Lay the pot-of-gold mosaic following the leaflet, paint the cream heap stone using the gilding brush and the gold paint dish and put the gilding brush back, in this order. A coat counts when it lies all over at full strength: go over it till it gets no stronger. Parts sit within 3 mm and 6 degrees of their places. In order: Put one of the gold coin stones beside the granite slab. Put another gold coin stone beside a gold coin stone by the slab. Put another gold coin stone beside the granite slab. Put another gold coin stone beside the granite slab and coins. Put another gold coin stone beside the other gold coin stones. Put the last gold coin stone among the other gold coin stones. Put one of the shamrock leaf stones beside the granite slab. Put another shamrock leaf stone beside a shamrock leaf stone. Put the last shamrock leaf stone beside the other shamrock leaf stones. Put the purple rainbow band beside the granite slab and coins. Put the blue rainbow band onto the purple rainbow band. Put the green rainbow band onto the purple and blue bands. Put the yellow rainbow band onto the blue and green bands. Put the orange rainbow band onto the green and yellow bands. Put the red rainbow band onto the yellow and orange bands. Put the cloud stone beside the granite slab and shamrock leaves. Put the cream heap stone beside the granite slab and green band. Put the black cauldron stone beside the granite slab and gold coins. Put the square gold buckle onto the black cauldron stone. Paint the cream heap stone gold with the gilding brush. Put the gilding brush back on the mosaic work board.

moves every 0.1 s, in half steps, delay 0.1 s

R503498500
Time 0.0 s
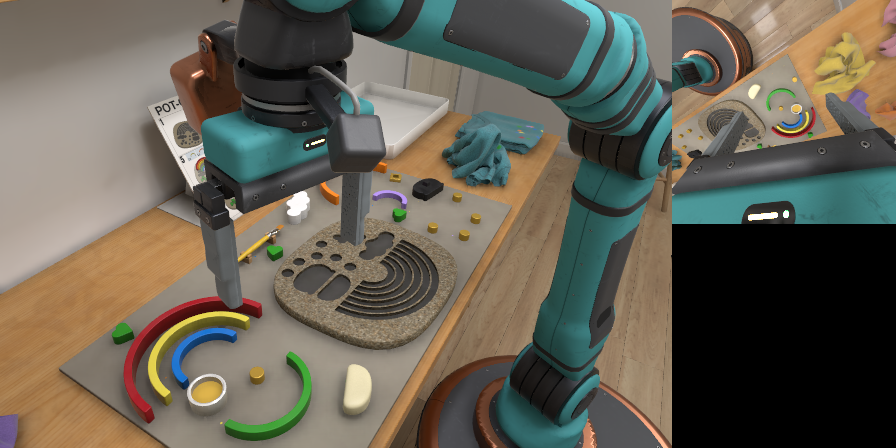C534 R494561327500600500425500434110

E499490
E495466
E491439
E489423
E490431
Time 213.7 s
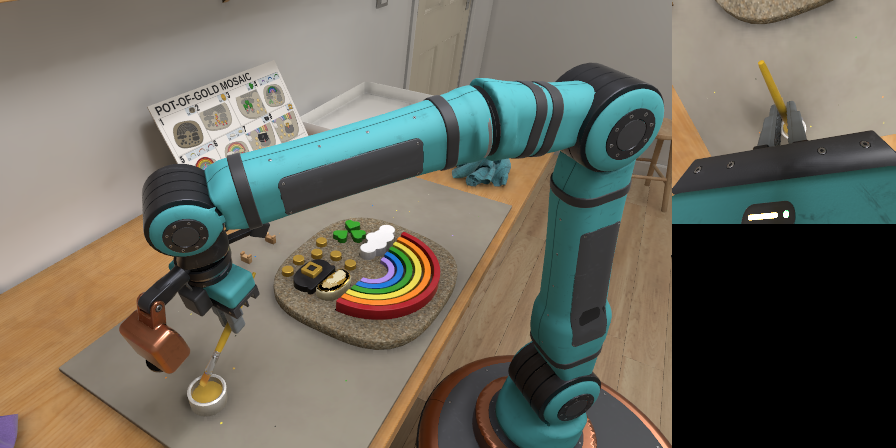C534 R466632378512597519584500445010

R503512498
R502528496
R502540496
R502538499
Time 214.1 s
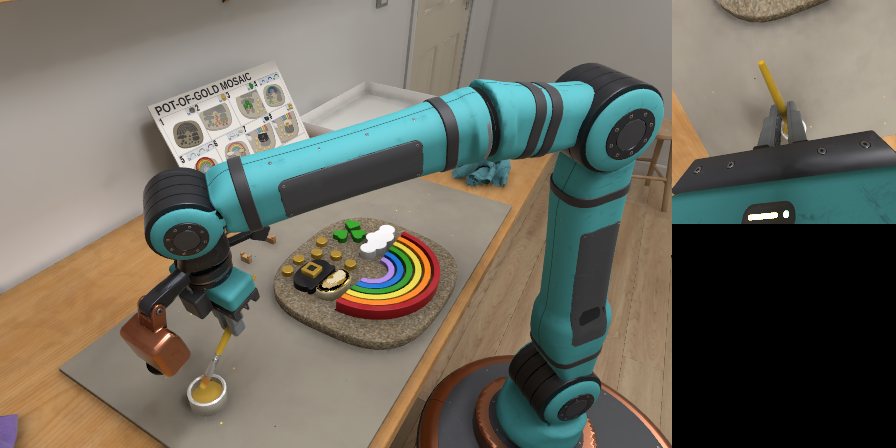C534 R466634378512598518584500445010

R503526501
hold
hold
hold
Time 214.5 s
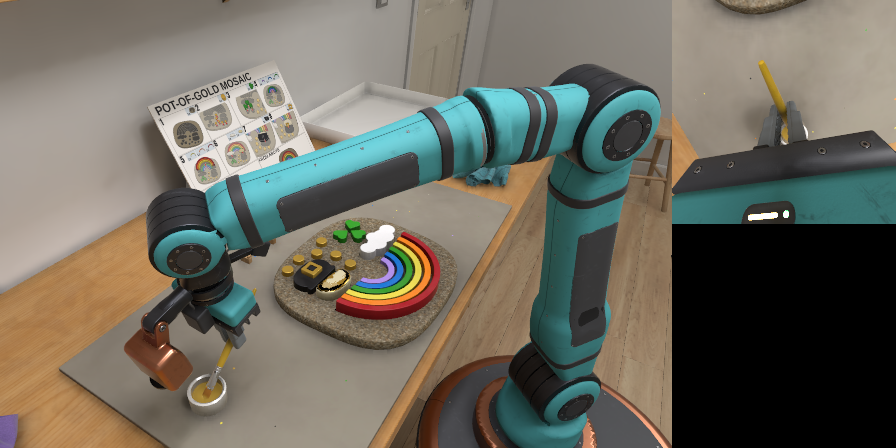C534 R466640378512597519584500445010

hold
R502470499
R506446506
R528432532
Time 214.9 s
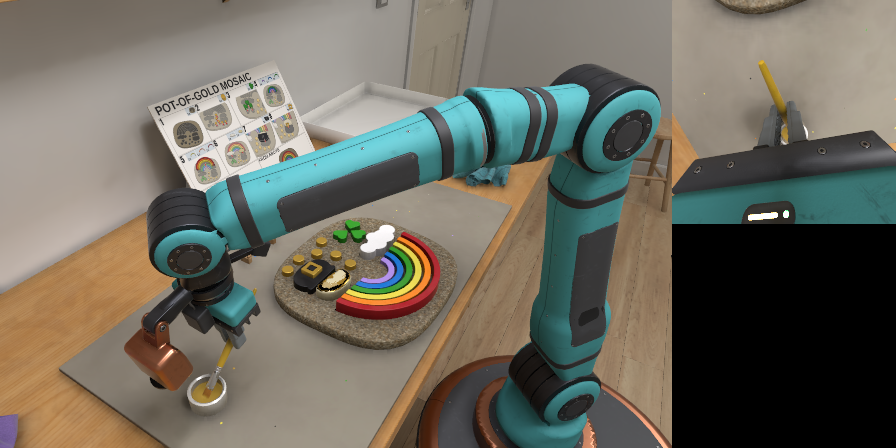C534 R466639378512597519584500445010

R555440567497500502500
R576458591492500505500
R585474602487500509500
R585490605487500509500
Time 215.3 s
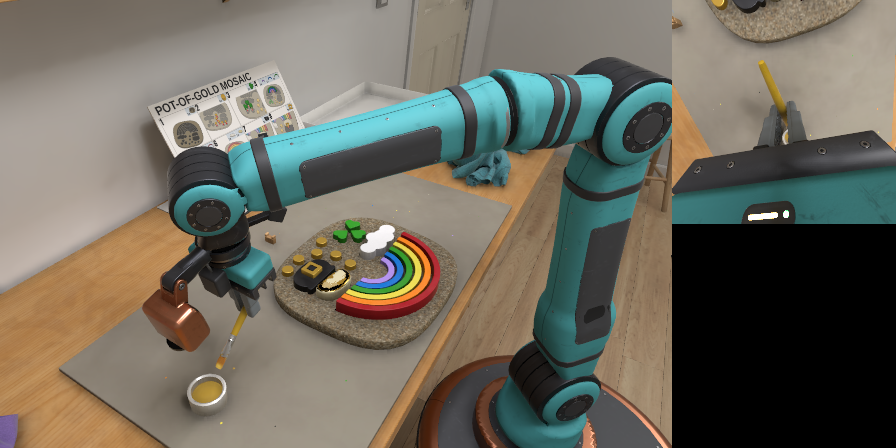C534 R473629387511598516584500446010

R585496605487500509500
R585498605488502508500
R586498604488502508500
R586498606489500509500
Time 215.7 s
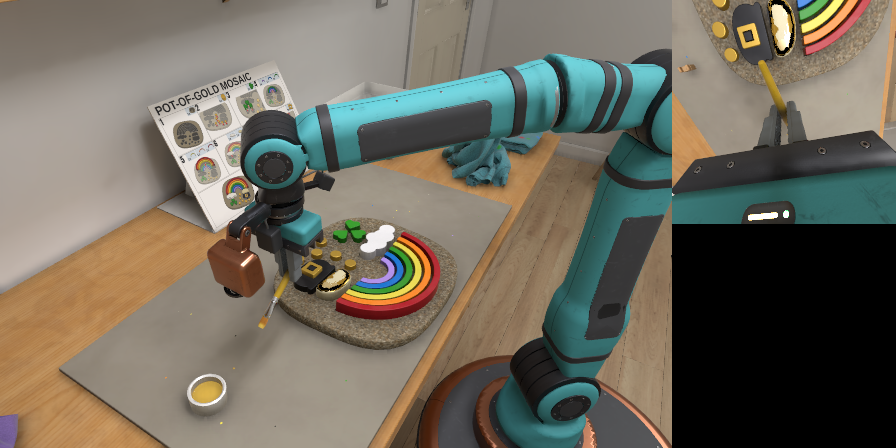C534 R487628405506600508584499445010

R587500606489500509500
R587504606489500509500
R582510599488500508500
R567518583
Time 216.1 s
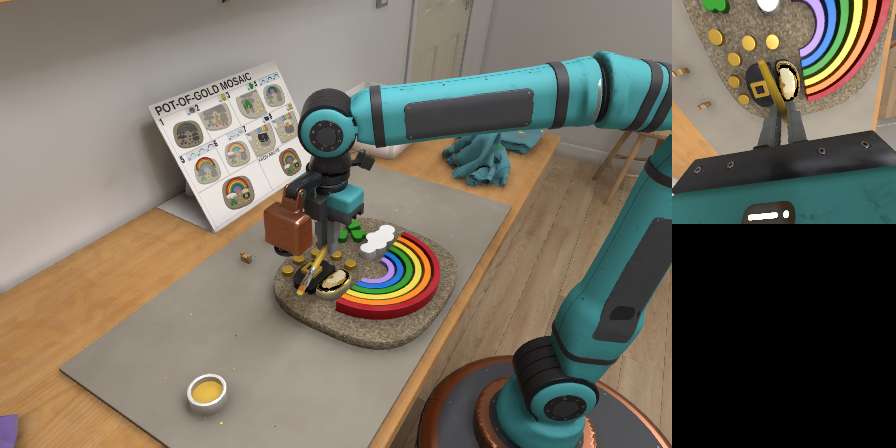C534 R502628423500600500584500445010

R548524559
R526520533
R513512513
hold
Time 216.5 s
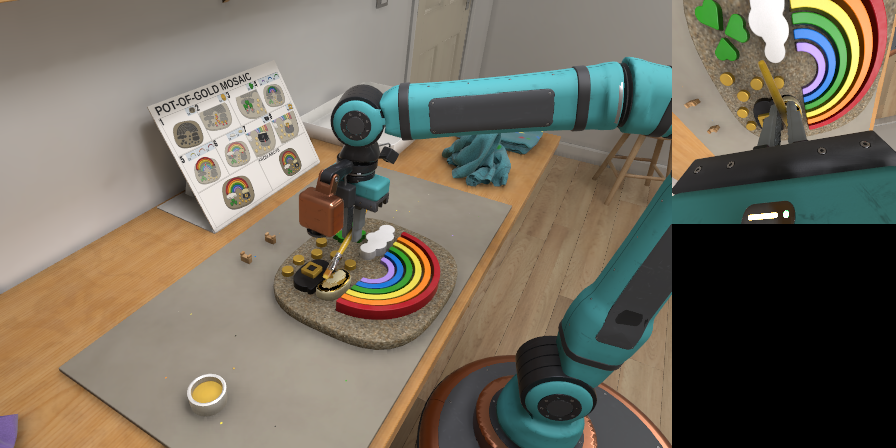C534 R511632435498600496584500445010

hold
hold
R500504500
R501510502
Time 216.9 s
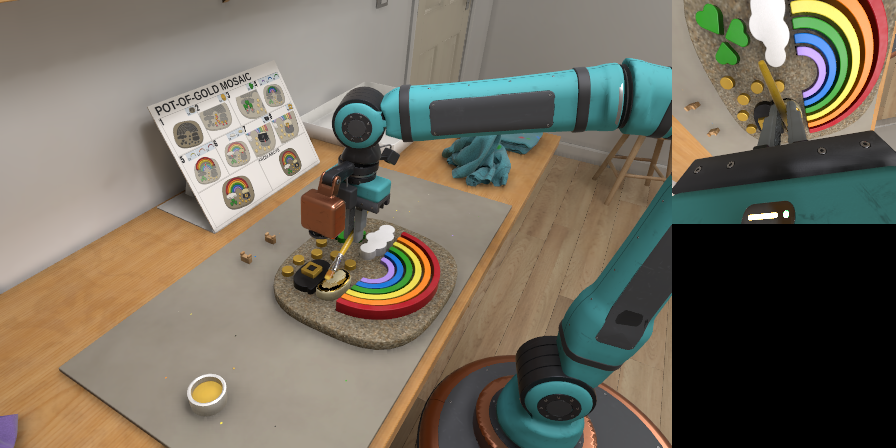C534 R511633436499600497584500445010

R503516501
R503516501
R503512501
R503506501
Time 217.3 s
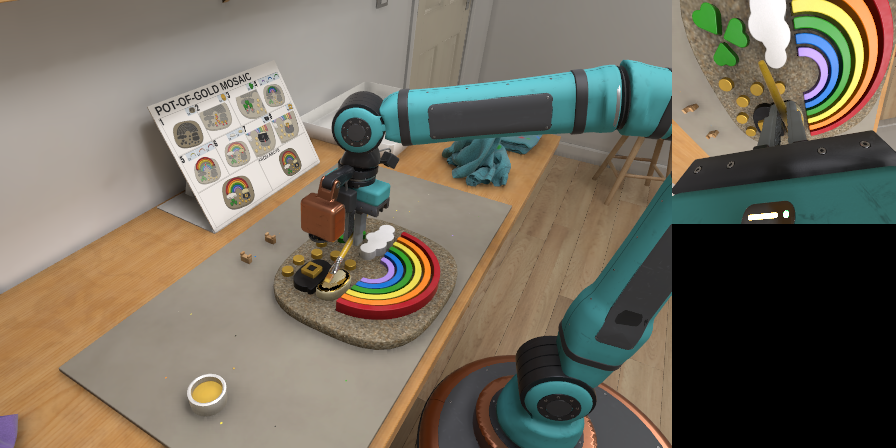C534 R511635436498600497584500445010

R504502502
R505502504
R507502507
R507502507
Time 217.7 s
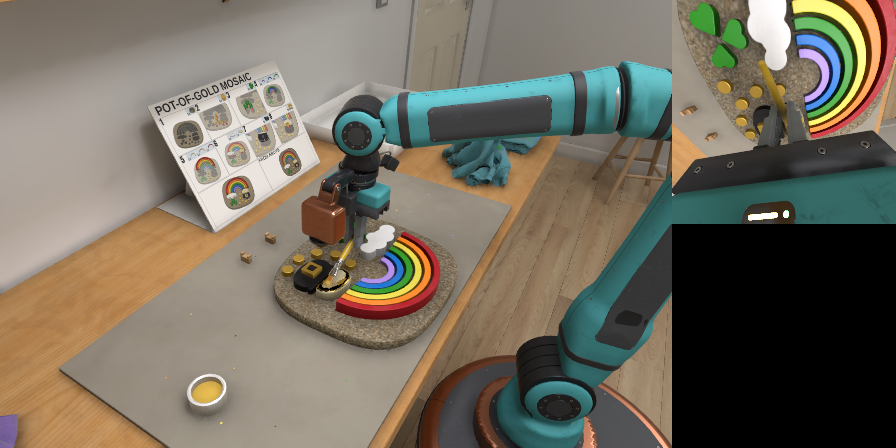C534 R512636436499600497584500445010

R507502507
R506502506
R506500506
R506500506
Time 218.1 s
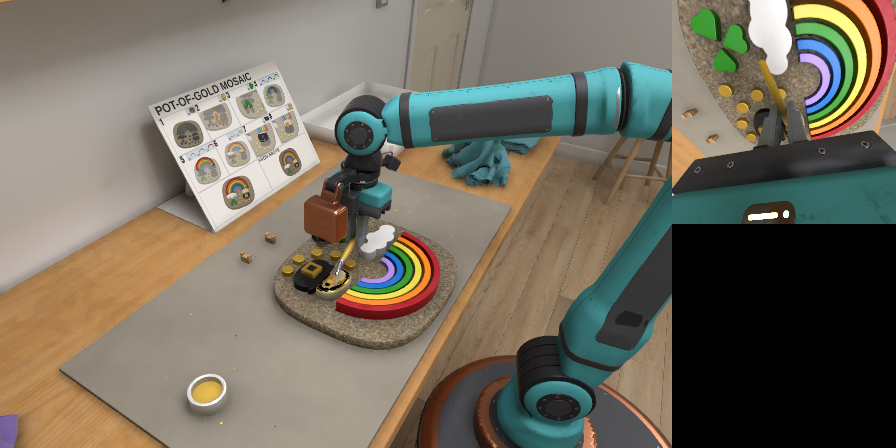C534 R513637438498600496584500445010

R506500506
R506500506
R506498506
R506498506503500498500
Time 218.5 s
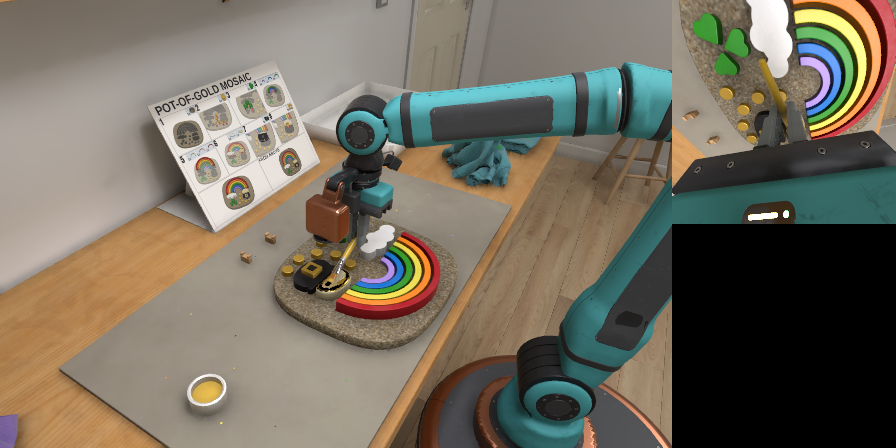C534 R513637439498600496584500445010

R506498506
R508498504
R508500505
R508498504
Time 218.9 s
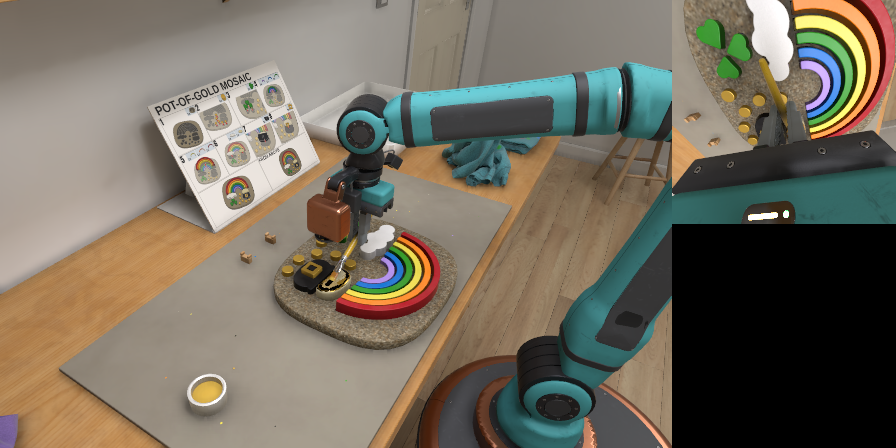C534 R514637440499600497584499445010

R506498506
R506498506
R506498506
R506498506
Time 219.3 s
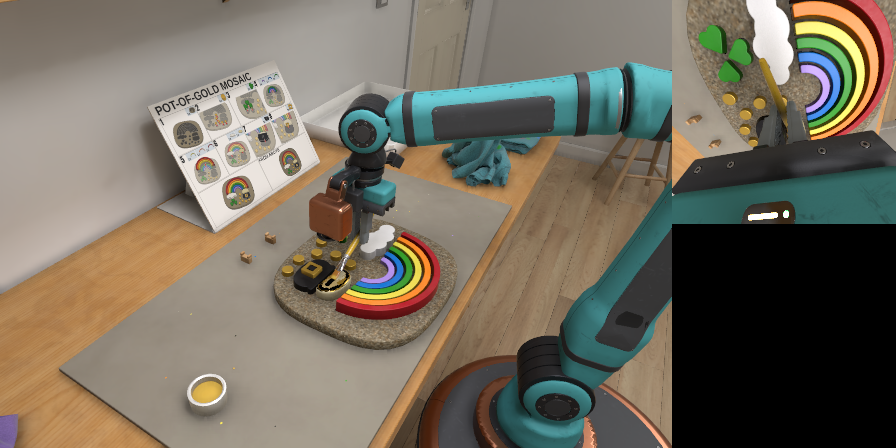C534 R515637441499600498584499445010

R506498506
R505498504
R505498504
R505498504502500499500
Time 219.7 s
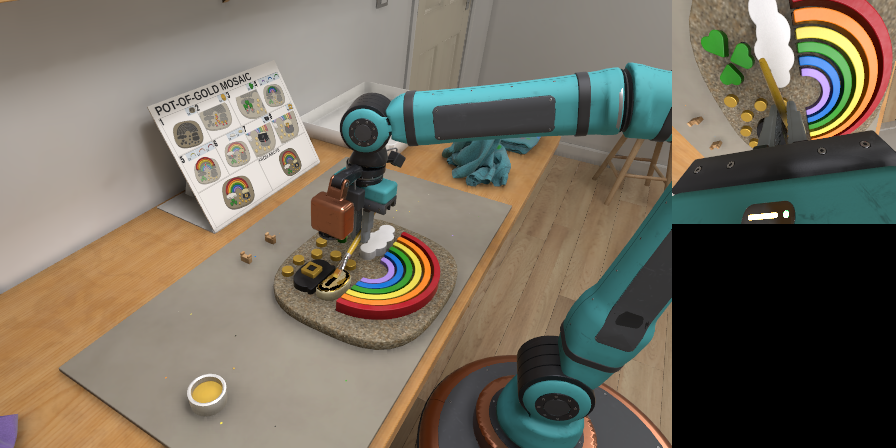C534 R515637442499600498584499445010

R506498506
R506498506
R506500506
R506500506
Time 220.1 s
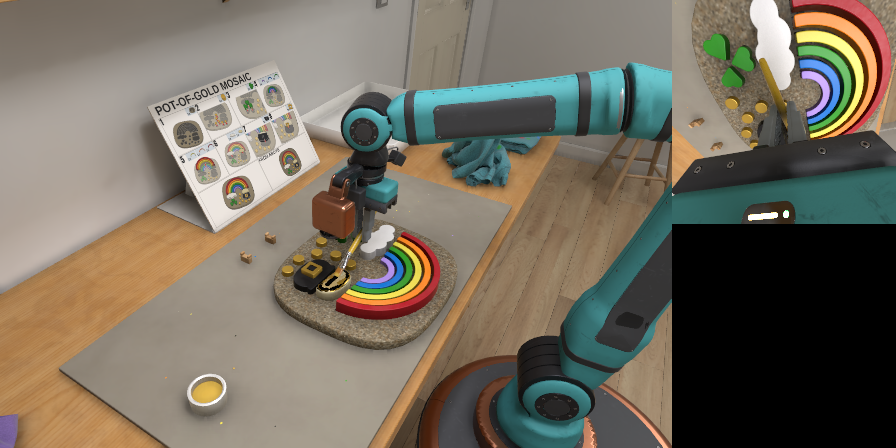C534 R516637443499600498584499445010

R506500506
R506498506
R506498506503500501500
R506498506
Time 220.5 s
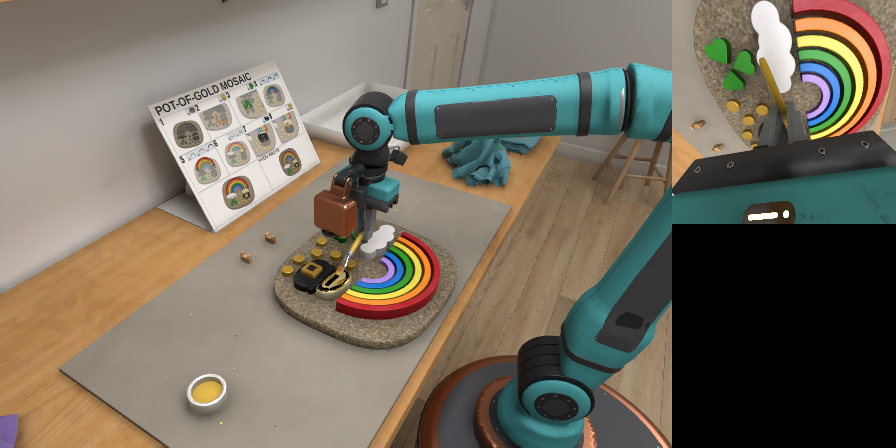C534 R517637444499600498584499445010

R508498504
R506498506502500499500
R505498504
R505498504
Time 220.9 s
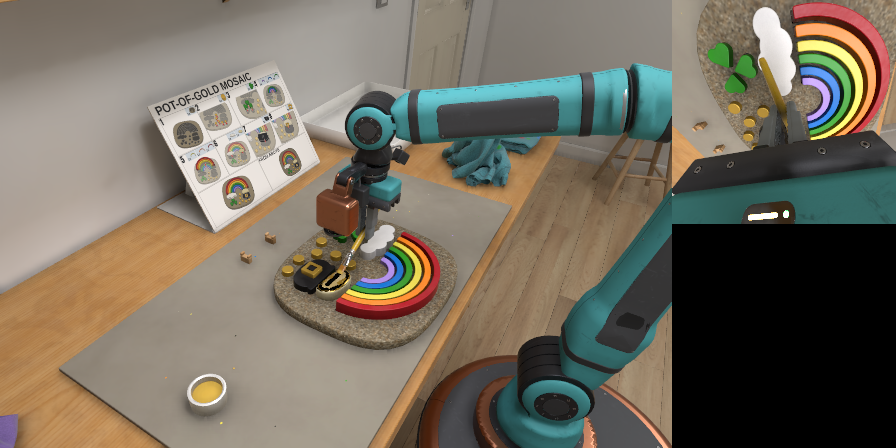C534 R518637445499600499584500445010

R505500504
R508500504502500499500
R508500502
R510498501
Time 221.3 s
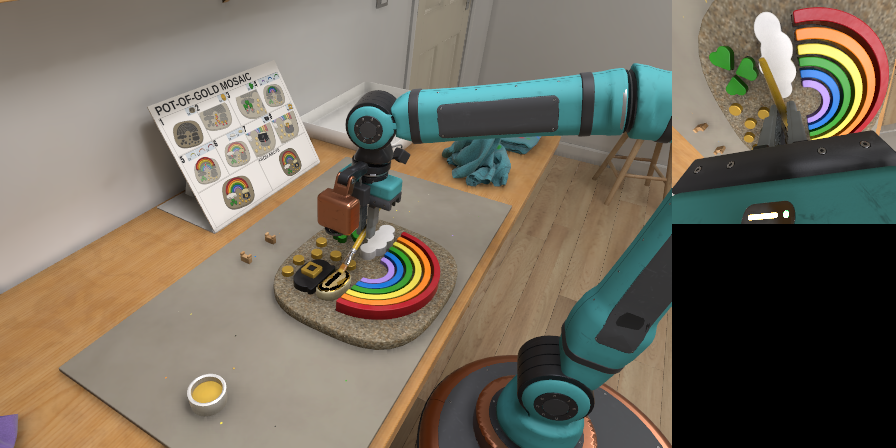C534 R518637445499600499584500445010

R509498499
R509498499
R508498497
R507498496
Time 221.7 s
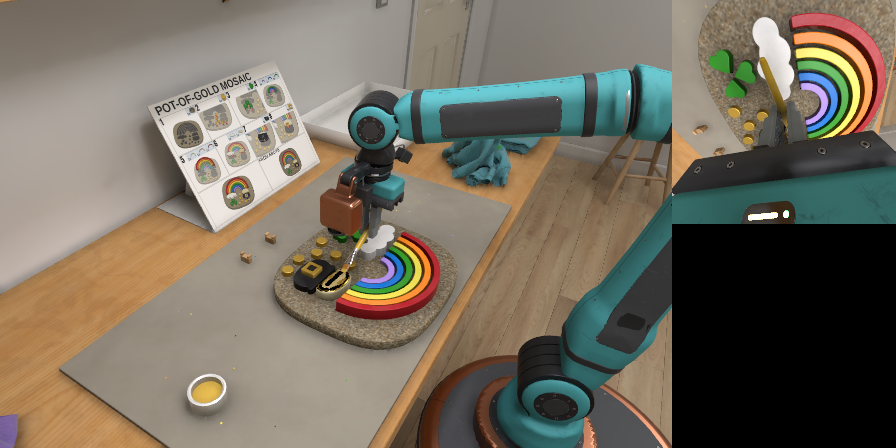C534 R519637446500600499584500445010

R504498492
hold
R502498492
R500498493
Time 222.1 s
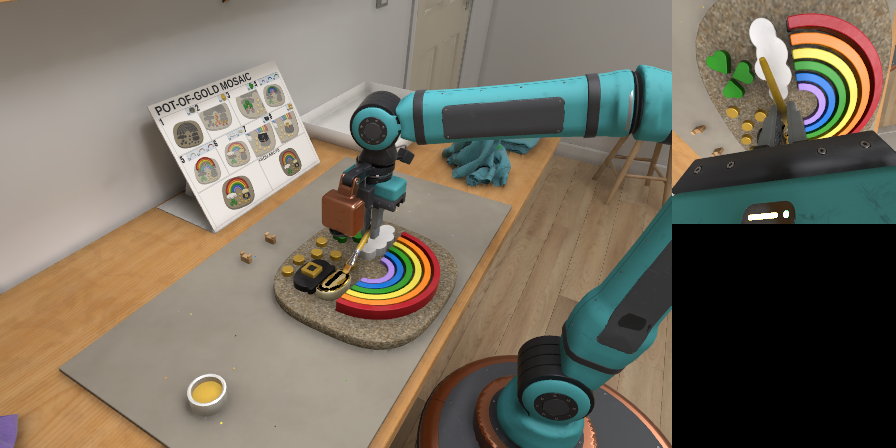C534 R520637445500600499584500445010

R500498493502500499500
R498500494
R497500492
R497500492
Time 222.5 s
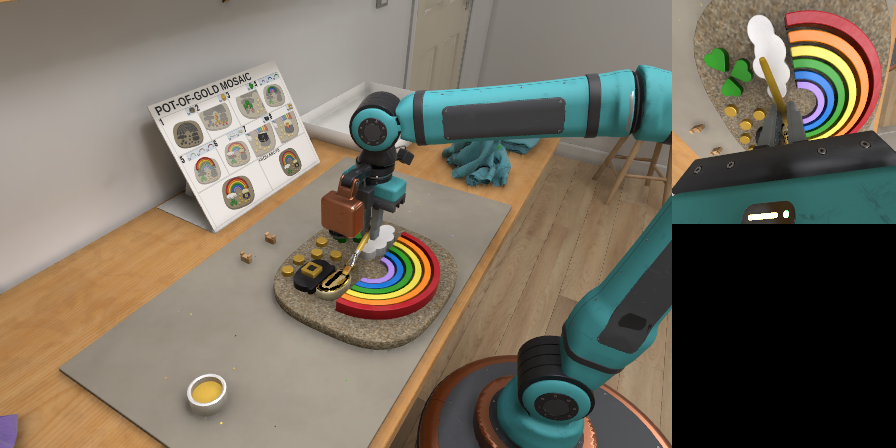C534 R520637444500600500584500445010

R497500492
R498500494
hold
hold
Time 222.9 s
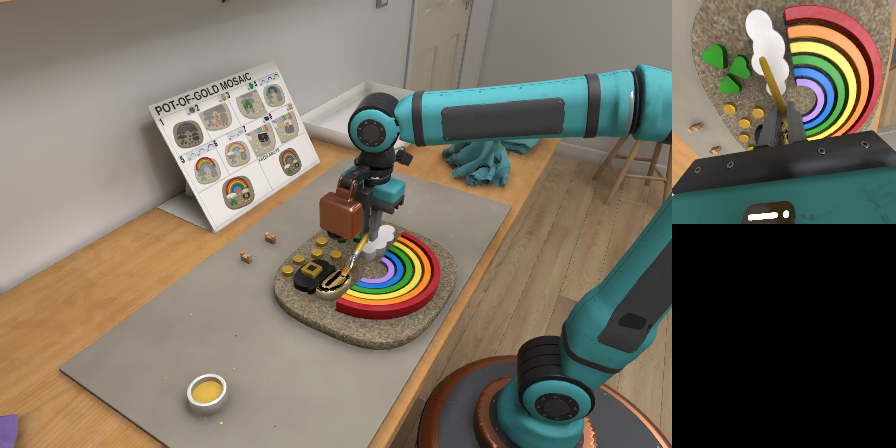C534 R519637443500600500584500445010

hold
R499500496
R498500494
R497500492
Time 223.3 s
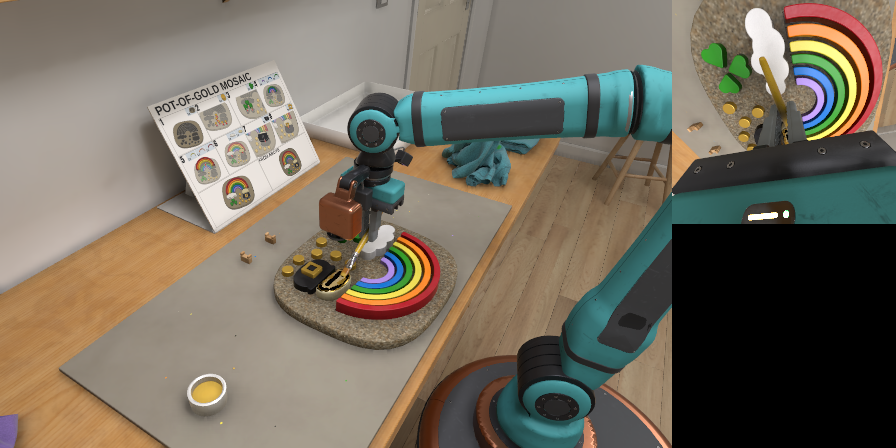C534 R519637443500600500584500445010

R496500493
R496500493
R497500492502500499500
R498500494
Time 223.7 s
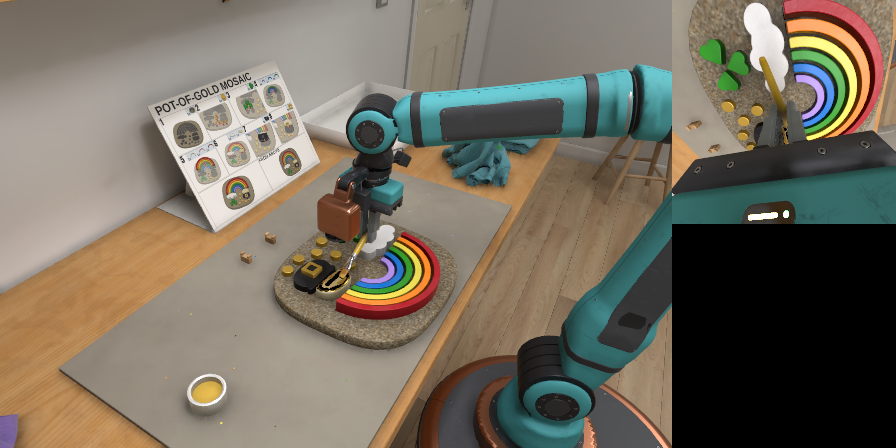C534 R518637442500600500584500445010

R498500494
R498500494
R497500492
R497500492
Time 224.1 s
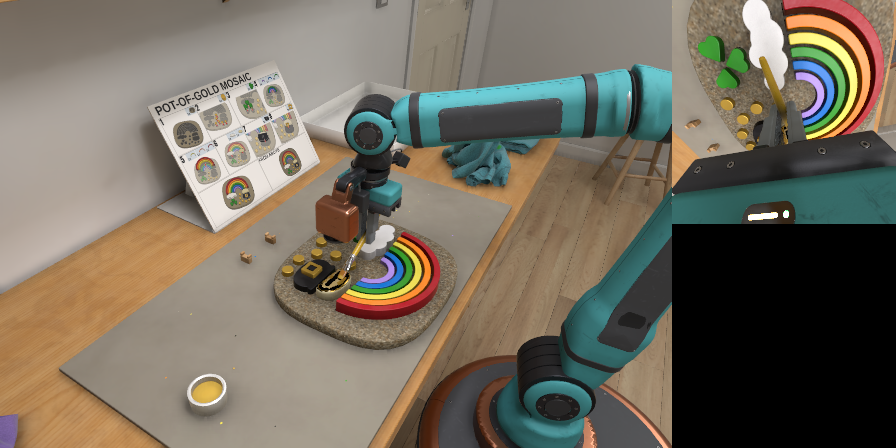C534 R518637441500600500584500445010

R497500492502500499500
R497500492
R497500492
R497500492
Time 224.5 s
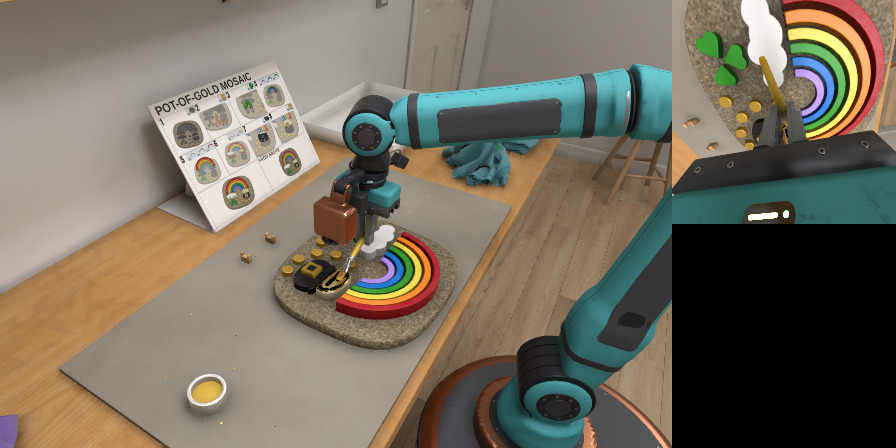C534 R517637440501600500584500445010

R498500494
R498500494
R498500494
R497500492
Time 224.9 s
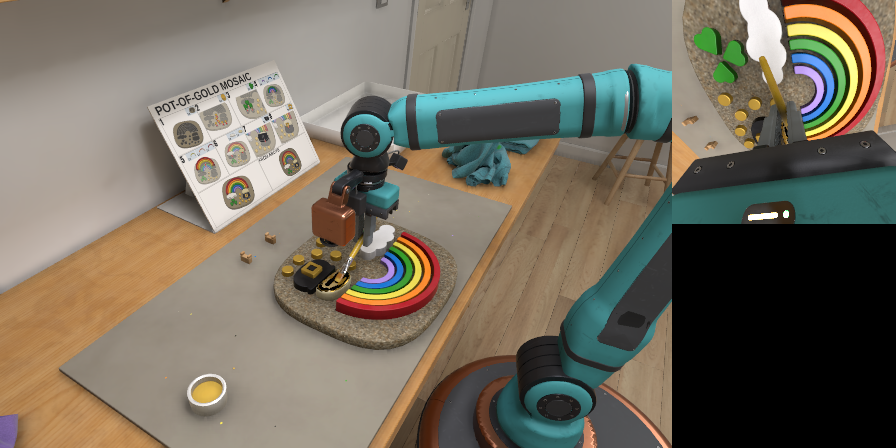C534 R516637439501600500584500445010

R497500492502500499500
R497500492
R498500494
R498500494
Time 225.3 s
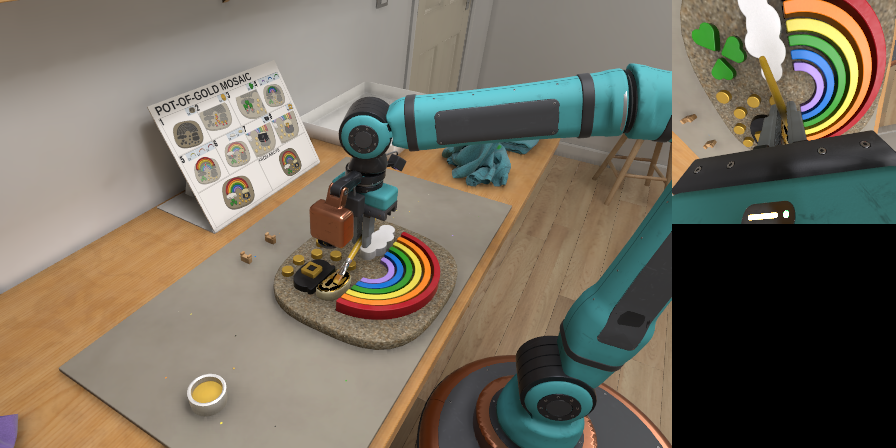C534 R516637438501600501584499445010

R498500494
R497500492
R496500493
R497498492503500501500
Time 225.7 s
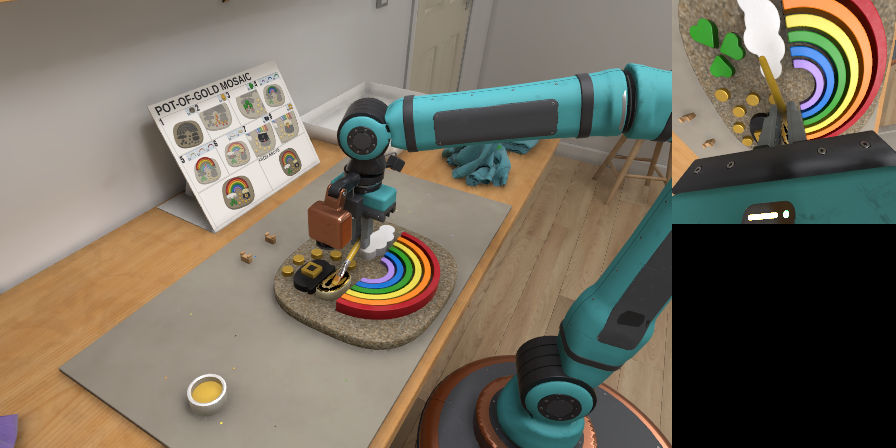C534 R515637437501600501584499445010

R498498494
R498498494
R497500495502500499500
R495500496
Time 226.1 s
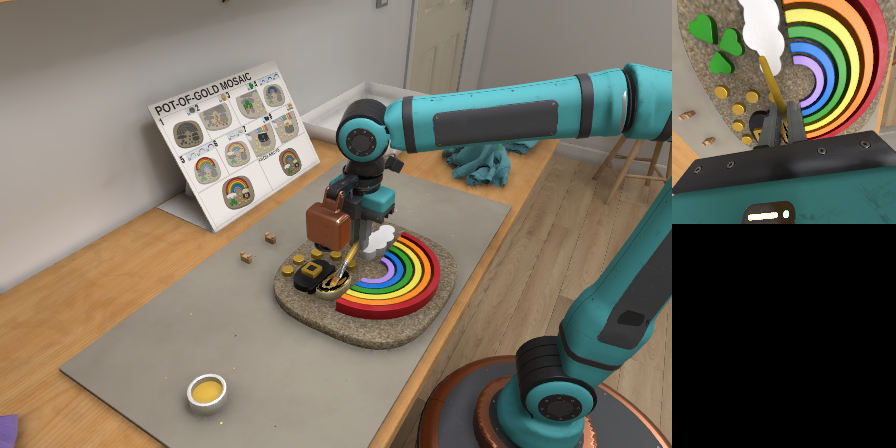C534 R514637436501600502584500445010

R495500496
R495500496
R495500496
R493500497
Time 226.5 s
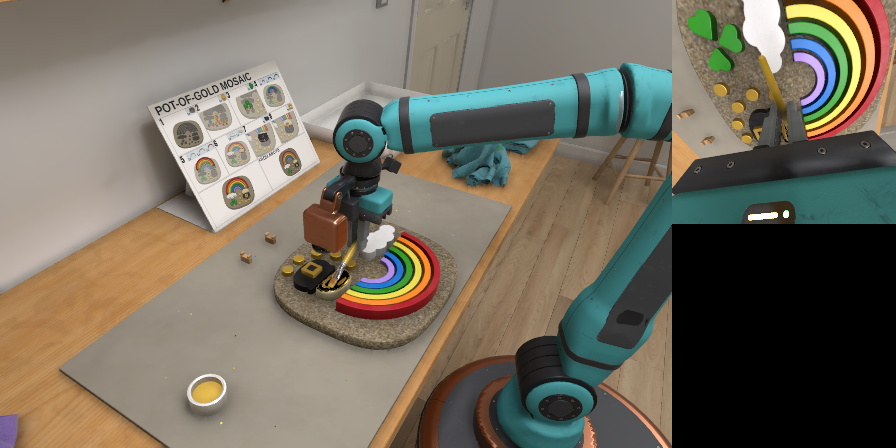C534 R513637435501600502584500445010

R493500497
R493500500502500499500
R494500499
R496500501
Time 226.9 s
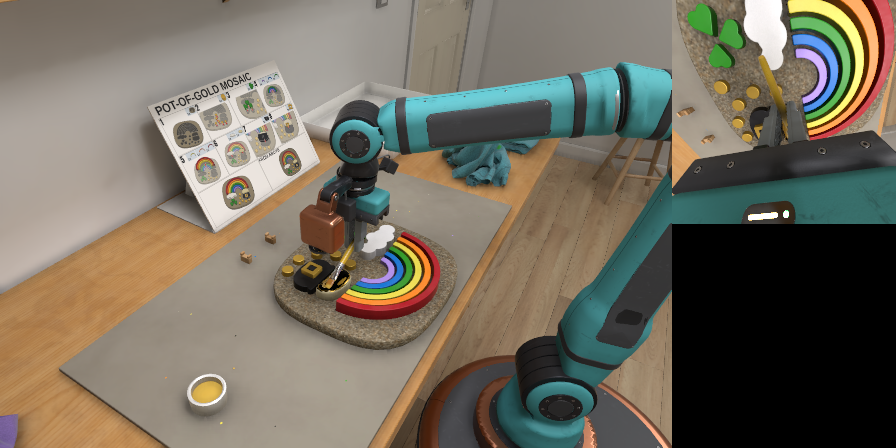C534 R512637435502600502584500445010

R496500501
R494498502
R494498502
R495498503
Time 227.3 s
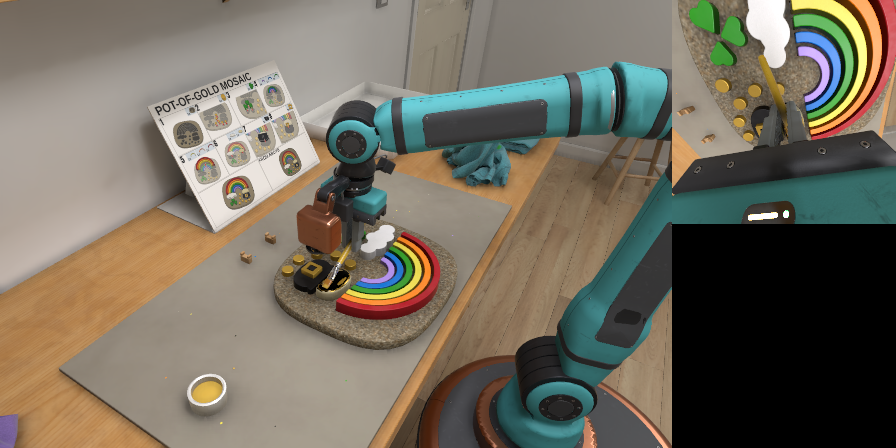C534 R511637435502600502584499445010

R497498502
R498498504
R498498504
R498498504502500499500
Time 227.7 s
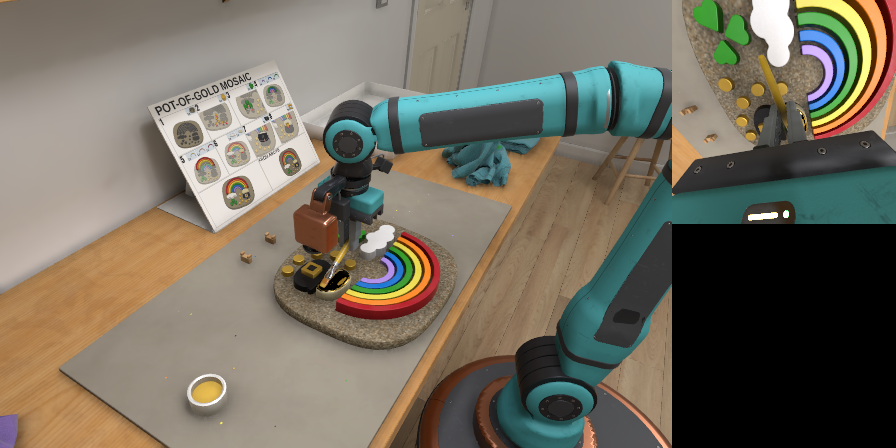C534 R510637435502600502584500445010

R499498506
R499498506
R500500507
R502500506
